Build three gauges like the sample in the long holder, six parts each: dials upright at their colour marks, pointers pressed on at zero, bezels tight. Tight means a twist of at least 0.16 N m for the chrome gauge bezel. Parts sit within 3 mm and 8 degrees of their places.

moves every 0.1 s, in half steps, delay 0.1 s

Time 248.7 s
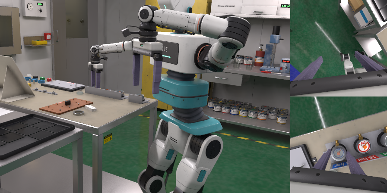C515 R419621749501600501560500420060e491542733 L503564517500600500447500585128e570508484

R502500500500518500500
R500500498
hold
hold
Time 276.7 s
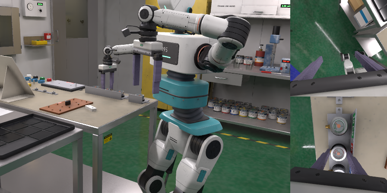C515 R441621737500600500440500420067e516543736 L503564517500600500447500585128e570508484

R502500500500476500500
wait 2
R500500500500502500482
hold
R500500500500500500500
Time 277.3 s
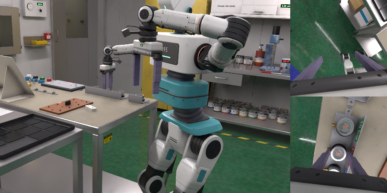C515 R441621737500600500459500409067e516543736 L503564517500600500447500585128e570508484

hold
hold
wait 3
R500502500500516500500
R500504502500536500500
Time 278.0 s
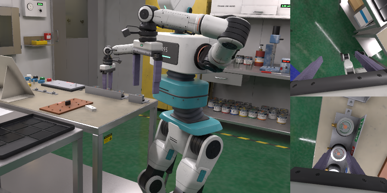C515 R441620737500600500459500409059e516543736 L503564517500600500447500585128e570508484

R500504502500566500500e498506500
R500504502500592500500
R500504500500602500500e504512499
R500504500500604500500
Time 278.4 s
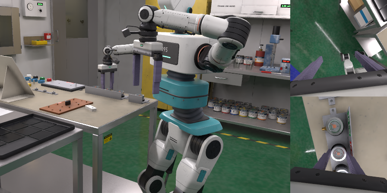C515 R441621737500600500422501437059e515543736 L503564517500600500447500585128e570508484

R500504500500604502500e504510499
R500504502500604502500
R500504502500606500500e504510499
R500504502500606500500
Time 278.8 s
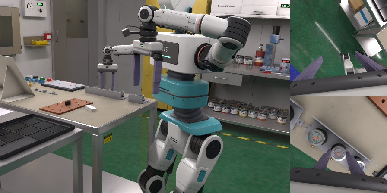C515 R441621737500600500400500510059e516545735 L503564517500600500447500585128e570508484

R502504500500604500500e504510499
R502504500502604502500
R502504500500604500500e504508499
R502504500500604500500
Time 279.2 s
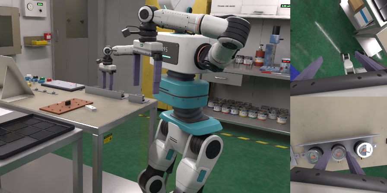C515 R441621737500600500437500578059e516546735 L503564517500600500447500585128e570508484

R502504500500606500500e502512498
R502504500500606500500
R502504500500604500500e502512498
R502504500500604500500
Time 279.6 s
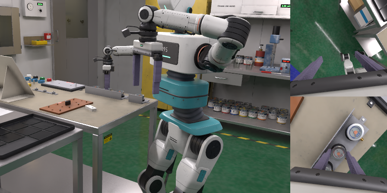C515 R441621737500600500511500599059e516548735 L503564517500600500447500585128e570508484

R502504500500606500500e500512498
R502502500500606500500
R502502500500604500500e498512498
R502502498500604500500e503518496
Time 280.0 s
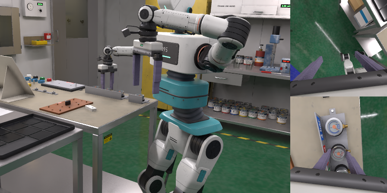C515 R441621737500600500578500562059e516550735 L503564517500600500447500585128e570508484

R502502498500604500500
R502502498500604500500e498512498
R500502500500604498500
R500502500498604500500e499518496
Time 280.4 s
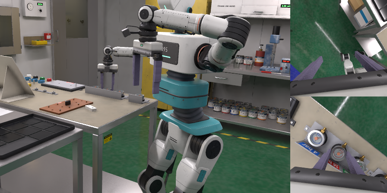C515 R441621737500600501599500488059e517553734 L503564517500600500447500585128e570508484

R500502500500602500500
R500502500500598500500e499516496
R500502500500576500500
R500502500500550500510
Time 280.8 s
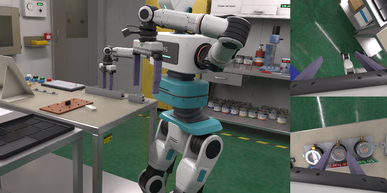C515 R441621737500600500570500428059e516556733 L503564517500600500447500585128e570508484

R500502500500524500508
hold
hold
hold
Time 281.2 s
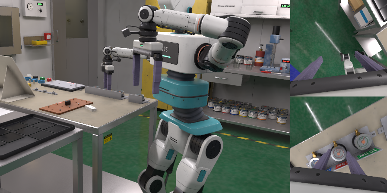C515 R441621737501600500543500410068e516557733 L503564517500600500447500585128e570508484

hold
R500500500500498500500
R500498500500484500500
R500498500500464500500e502500500
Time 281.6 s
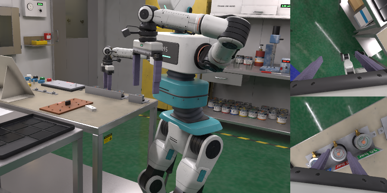C515 R441621737500600500544500410067e516557733 L503564517500600500447500585128e570508484

R500500500500434500500
R500500500500408500500e504490503
R500500500500396500500
R500500500500394500500e502488502
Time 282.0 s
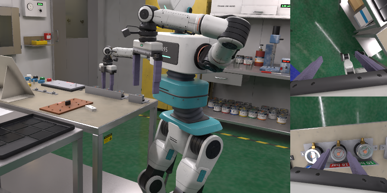C515 R441621737500600500580500440067e516555734 L503564517500600500447500585128e570508484

R500500500500394500500
R500500500500394500500e502488502
R498500500500394500500
R498500500500394500500e500490502
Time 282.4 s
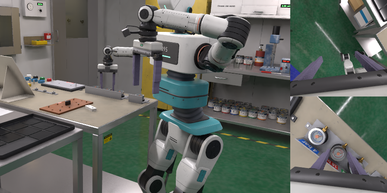C515 R441621737500600500599500516067e516552734 L503564517500600500447500585128e570508484

R500500500500396500500
R502500500500396500500e498492502
R500498500500394500500
R500500500500394500500e498490502
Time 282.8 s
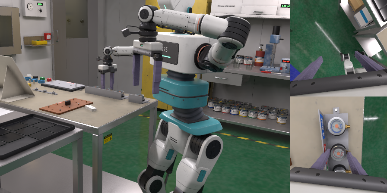C515 R441621737500600500557500582067e516549735 L503564517500600500447500585128e570508484

R500500500500394500500e502496500
R500500500500394500500
R500500500500394500500e498490502
R500500500500394498500
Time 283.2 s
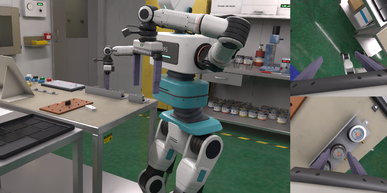C515 R441621737500600500480500598067e516547735 L503564517500600500447500585128e570508484

R500500500500394500500e496494501
R500500500500394500500
R500500500500394500500e500496500
R500500500500394500500
